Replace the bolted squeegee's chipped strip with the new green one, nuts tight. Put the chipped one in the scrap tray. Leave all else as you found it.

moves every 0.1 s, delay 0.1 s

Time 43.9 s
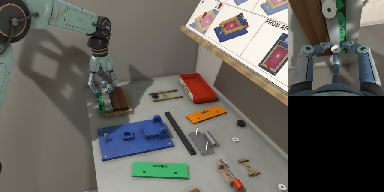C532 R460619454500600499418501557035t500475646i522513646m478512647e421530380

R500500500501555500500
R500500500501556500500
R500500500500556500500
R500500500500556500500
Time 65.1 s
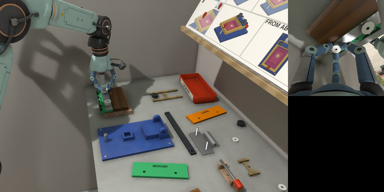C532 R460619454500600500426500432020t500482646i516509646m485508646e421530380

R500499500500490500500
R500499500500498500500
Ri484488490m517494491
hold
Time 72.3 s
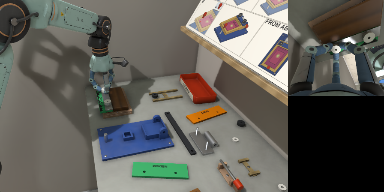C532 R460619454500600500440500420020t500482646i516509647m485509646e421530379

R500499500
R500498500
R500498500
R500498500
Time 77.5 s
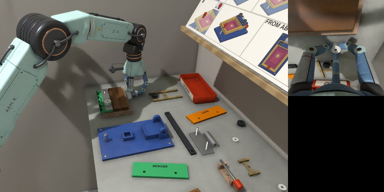C532 R491628462500600500530500595021t500481646i517509647m484509647e437546395

R500489499500501500500t500495500i504502500m496503500
R499479498500505500500t500489500i509506500m490506500
R494479493501523500500t500491500m492505500
R490483488501541500500i505504500m494503500
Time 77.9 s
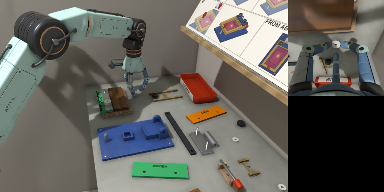C532 R490621460500600500545500590040t500472647i524513647m476514647e435544392

R488486486501549500500t500499500m498501500
R488488486501552500500
R487488485502554500500
R487489484502554500500
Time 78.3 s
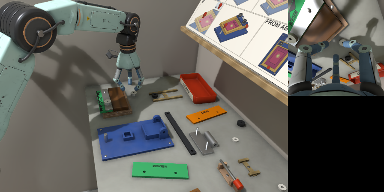C532 R484616454501600502594498533043t500470647i526515647m474515647e430537385

R487491484501553500500
R487494484501553501500
R486497484501553501500
R486499483500552501500
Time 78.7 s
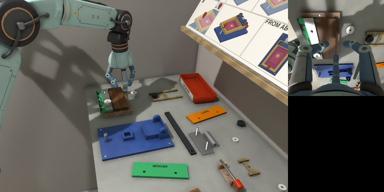C532 R478613447502600502589499455043t500471647i526515647m474515647e425531378

R485501482500552501500
R485502482500553501500
R486501483500552501500
R486501483500552501500
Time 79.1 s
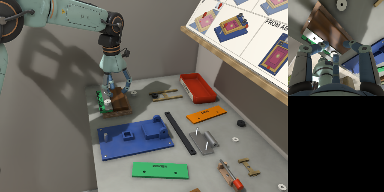C532 R472613440501600500530500405043t500471647i526515647m474515647e420527372

R487501485500547501500
R489501487500540501500
R492501490500531501500
R494500493500523500500
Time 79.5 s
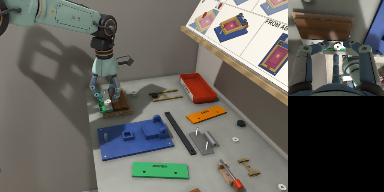C532 R467613434500600500470500405043t500471647i526515647m474515647e416524367

R497500496499512500500
hold
hold
R500507500500503500500i499499500m501500500
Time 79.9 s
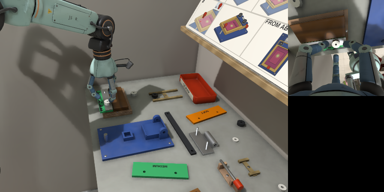C532 R466613433500600499460499408043t500471647i526515647m474515647e415524366

R500514500501506500500t500504499i494496498m506497498
R501515500t500501500i499499500m501500500
R501511500t500505499i494496498m506496498
R500507500t500499501i501501501m499500501
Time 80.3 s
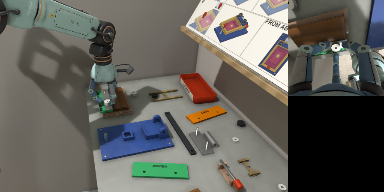C532 R466619433500600500455500411037t500473646i523513646m477514646e416524367

Rt500500501
hold
hold
Rt500506500i496497500m504498500
hold
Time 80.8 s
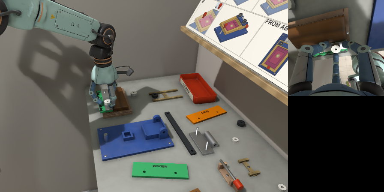C532 R466620433500600500455500411038t500473647i523514647m477513647e417525367

R500500500500499500500t500506500i495497500
Rt500506500i495497500m504498500
R500500500500499500500t500506500i495498500m504498500
Rt500501500i495497500m504498500
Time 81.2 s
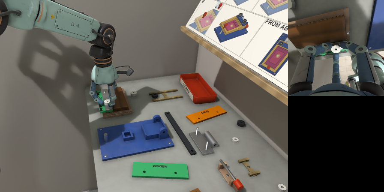C532 R466620433500600500456500410027t500479647i518510647m481511647e417525367

R500500500499499500500t500500499i499500500m504497500
R500501500499495500500t500506497i495497497m504498498
R500501500500476501500t500514494i486492492m512493493
R500500500500456501500t500520491i478487487m520489488
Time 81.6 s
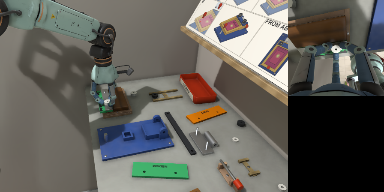C532 R466620433500600500460500409023t500480647i516510647m483509647e417525368

R500500500500447500500t500517493i481488489m518491490
R500499500500445500500t500517491i480486487m520490488
R500499499500444500500t500519490i478484485m523489486
R500500499500444500500i477483484m524489485
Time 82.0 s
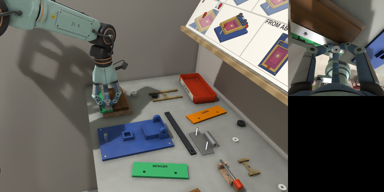C532 R466620433500600500542500409019t500483646i515510646m484508646e417525368

R500499500500445500500
R500499500500445500500
R500499500500443500500
R500499500500443500500
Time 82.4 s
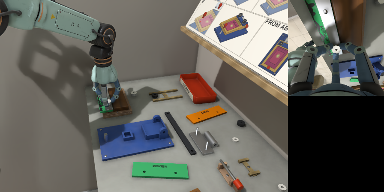C532 R466620433500600500592500460019t500483646i515510646m484508646e417525367

R500500500499445500500
R500500500499445500500
R500499500500444500500
R500499500500444500500
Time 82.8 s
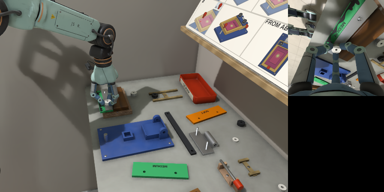C532 R466620433500600500585500553019t500483646i515510646m484508646e416525367

R500499500500445500500i477483484m524490485
R500500500500443500500
R500499500500445500500
R500499500499445500500
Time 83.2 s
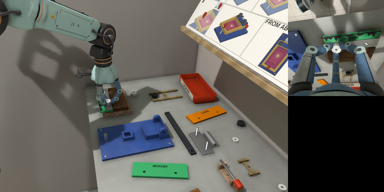C532 R466620433500600501516499599019t500483646i515510646m485509646e417525367

R500499500499445500500
R500500500500445500500
R500500500500445500500
R499499500500444500500
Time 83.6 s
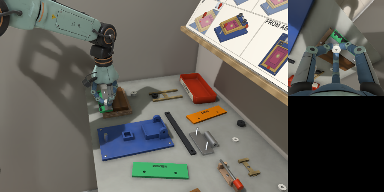C532 R466620433499600500438500578019t500483646i515510646m485509646e417525368

R499499500500444500500
R499499500500444500500
R499499499500444500500
R500499499500445500500i477483484m524491486
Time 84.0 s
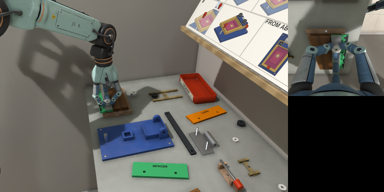C532 R466620433500600500400500505019t500483646i515509646m485509646e417525368

R500499499500444500500
R499499500500447500500
R500499499500468500500
R500499499
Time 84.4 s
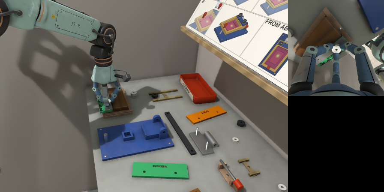C532 R466619433500600500425500434019t500483646i516509646m485509646e417525368

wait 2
Rt500510496i487491493m512495494
R500499499500501500500t500501500i499500500m501500500
Rt500498500i502501500m498501500
R500500499500505500500t500496500i503502500m497502500
R500500500500525500500t500493499i505503499m495503499
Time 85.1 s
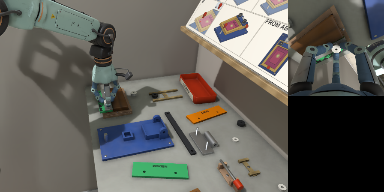C532 R466619433500600500427500432024t500481647i518510647m483510646e417525367

R500500500500546500500t500493499i505503500m494504500
R500500500500554500500i503502500m496502501
R500500500500555500500t500499500
R500500500500555500500
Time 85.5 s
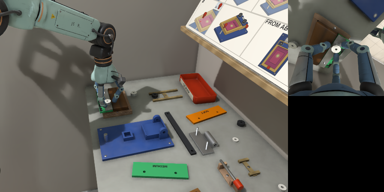C532 R466619433500600500402500481035t500474646i522513647m478513646e417525368

R500500500500555500500
R500500500500555500500
R500500500501556500500
R500500500501555500500
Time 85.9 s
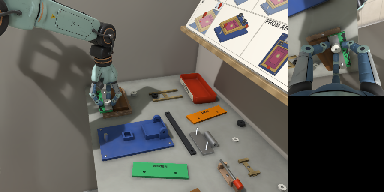C532 R466619433500600500427500569035t500475646i522513647m478513647e417525367

R500500500500556500500
R500500500500556500500
R500500500500555500500
R500500500500556500500
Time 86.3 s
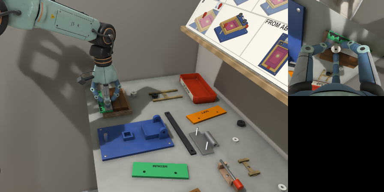C532 R466619433500600500504500600035t500475646i522513647m478513647e416525367

R500501500500556500500
R500500500500556500500
R500500500501556500500
R500500500501556500500
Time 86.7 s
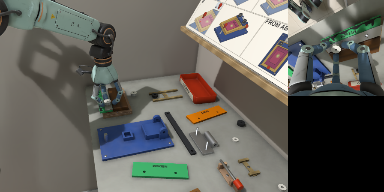C532 R466619433500600500577500564035t500475646i522513647m478513647e417525367

R500500500500557500500
R500500500500556500500
R500500500500555500500
R500500500500556500500
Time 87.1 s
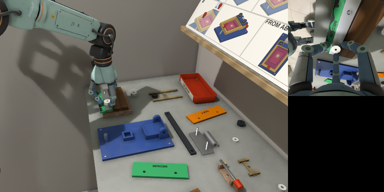C532 R466619433500600500599500484035t500475646i522513647m478513647e417525367

R500500500500556500500
R500500500501557499500
R500500500501556499500
R500500500500555500500
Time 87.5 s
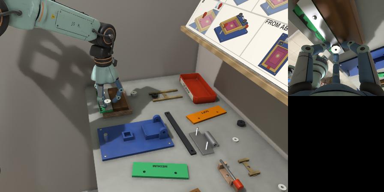C532 R466619433500600500553500415035t500475646i522513647m478513647e416525367

R500500500500556500500
R500500500500556500500
R500500500500552500500
R500500500500532500500
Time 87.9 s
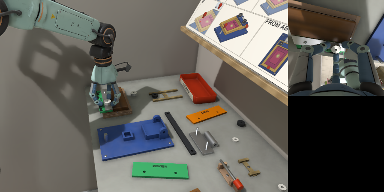C532 R466619433500600500472500404035t500475646i522513647m478513647e417525368

R500500500500511500500
hold
hold
Rt500505500i496497500m505497500
R499500500500499500500
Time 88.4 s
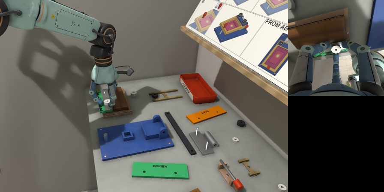C532 R466619433500600500455500411035t500475646i522513647m478513647e417525368

Ri496497500
R500500500500499500500t500505500i495498500m505497500
Rt500505500i495498500m505497500
R500500500500495500500i499500500m505497500
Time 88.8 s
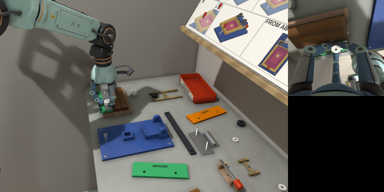C532 R466619433500600500456500410024t500481647i518510647m483510647e417525368

R500500500500475500500t500502498i495497497m505497497
R500500500500455500500t500507496i489493494m511494493
R500500500500447500500t500512493i483489490m517490489
R500500500500445500500
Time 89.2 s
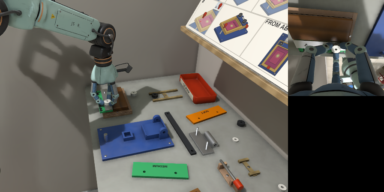C532 R466619433500600500491500400022t500481646i517510647m484509647e417525368

R500499500500444500500m516491491
R500499500500444500500
R500499500500445500500
R500499500500445500500
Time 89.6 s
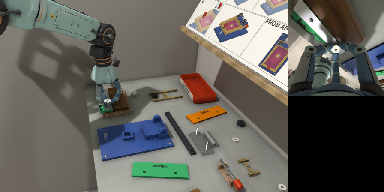C532 R466619433500600500576500435020t500482646i516509646m485509646e416525367

R500499500500445500500
R500499500499445500500
R500499500499445500500
R500500500500445501500
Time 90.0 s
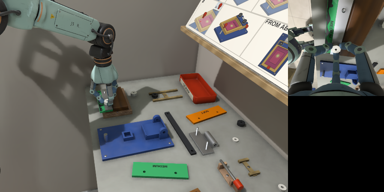C532 R466619433500600500599500513020t500482646i516509646m485509646e416525367

R500500500500444501500
R499499500499445500500
R499499500500443500500
R500499500500443500500
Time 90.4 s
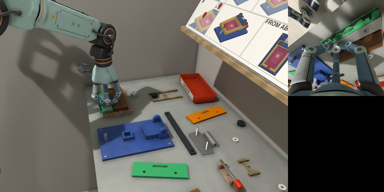C532 R466619433500600500557500582020t500482646i516509646m485509646e417525367

R500499500500444500500
R499499500499444500500
R500499500499445500500
R500499500500444500500
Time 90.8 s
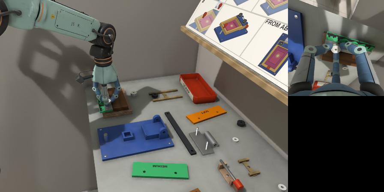C532 R466619433500600500476500597020t500482646i516509646m485509646e417525368

R500499499500443500500
R500500499500444500500i486489492
R500500500500445500500
R500499500500444500500
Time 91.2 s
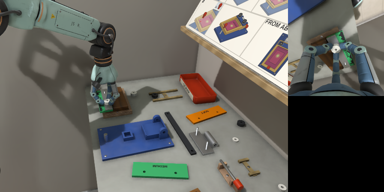C532 R466619433500600500417500555020t500482646i516509646m485509646e417525367

R500499500500445500500t500512495m515490492
R500499500500445500500
R500499500500444500500
R500499500500447500500
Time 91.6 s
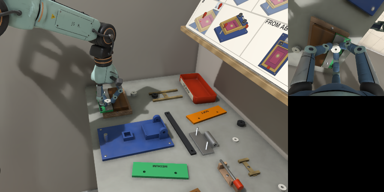C532 R466619433500600500407500463020t500481646i516508646m485509646e417525368

R500499500500469500500
R500499500500489499500
hold
hold
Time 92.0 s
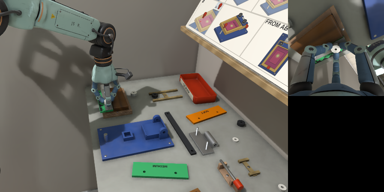C532 R466619433500600500428500430020t500481646i517508646m486509646e416525367

R500500500500501500500t500510496i488493494m510492494
Rt500503498i496498498m504497498
R500500500500501500500t500499500i501501500m499501500
R500500500500505500500t500497500i503502500m497502500
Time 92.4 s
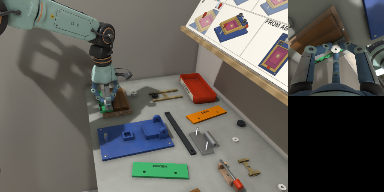C532 R466619433500600500428500431021t500481646i517509646m485509647e416525367

R500499500500524500500t500495500i504502500m496502500
R500500500500545500500t500494500i504503500m493503500
R500500500500554500500t500496500m495502500
R500500500501556500500t500499500
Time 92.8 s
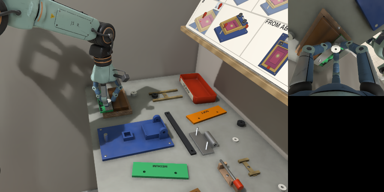C532 R466619433500600500408500460030t500476646i520511646m481511647e416525367

R500500500501555500500
R500500500500556500500
R500500500500556500500
R500500500500555500500
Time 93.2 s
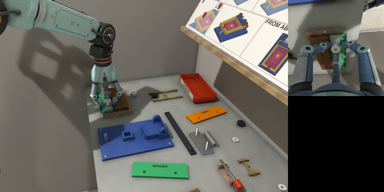C532 R466619433500600500415500552035t500475646i522512647m478513647e416525367

R500500500500556500500
R500501500501555500500
R500500500501555500500
R500500500500556500500
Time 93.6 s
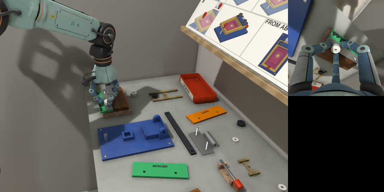C532 R466619433500600500482500598035t500475646i522512647m478513647e416525367

R500500500500556500500
R500500500501555500500
R500500500501556500500
R500500500500556500500
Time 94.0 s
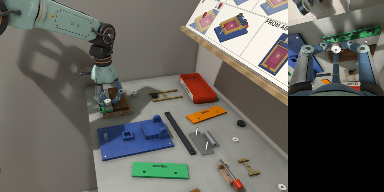C532 R466619433500600500562500579035t500475646i522512647m478513647e416525367

R500500500500556500500
R500500500501555500500
R500500500501555500500
R500500500500555500500
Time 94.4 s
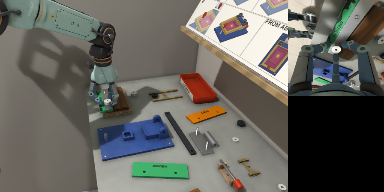C532 R466619433500600500600500505035t500475646i522512647m478513647e416525367

R500500500500555500500
R500500500500556500500
R500500500500555500500
R500500500501556500500
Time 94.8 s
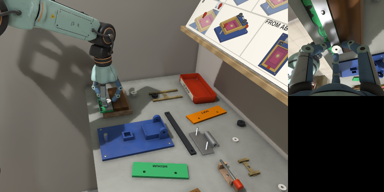C532 R466619433500600500578500437035t500475646i522512647m478513647e417525367

R500500500501557500500
R500500500500555500500
R500500500500556500500
R500500500500551500500
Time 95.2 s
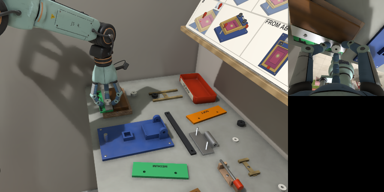C532 R466619433500600500494500400035t500475646i522512647m478513647e417525367

R500500500500532500500
R500500500500512500500
hold
hold
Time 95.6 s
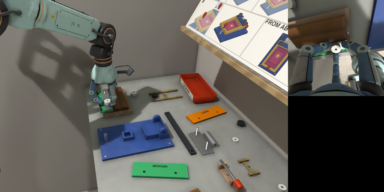C532 R466619433500600500455500410035t500475646i522512647m478513647e417525367

Rt500504500i496498500m504497500
R500500500499499500500
Rt500504500i496498500m504498500
R500500501500499500500t500504500i495498500m505498500
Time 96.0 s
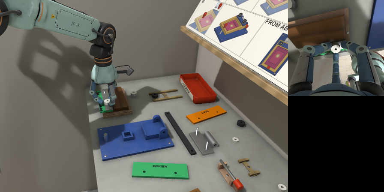C532 R466619433500600499456499410027t500479646i519511647m481510647e417525368

R500500500t500504500i496498500m505498500
R500500500500495500500t500505500i495498500m505497500
R500500500500476500500t500501499i498499499m501499499
R500501500500455500500t500505497i493495496m507496496
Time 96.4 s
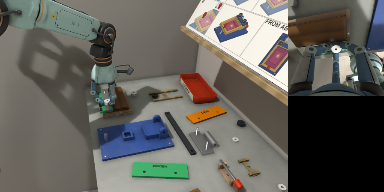C532 R466619433500600500472500404023t500481647i517510647m484509648e417525368

R500501500500447500500t500510495i487491492m514493492
R500500500500444500500t500513494i484489490m517491490
R500500500500445500500i484490491
R500499500500445500500
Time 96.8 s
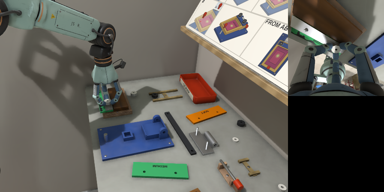C532 R466619433500600500542500409020t500482646i516509646m485508646e417525368

R500499500500444500500
R500500500500445500500
R500500500500444500500m517493492
R500499500500444500500
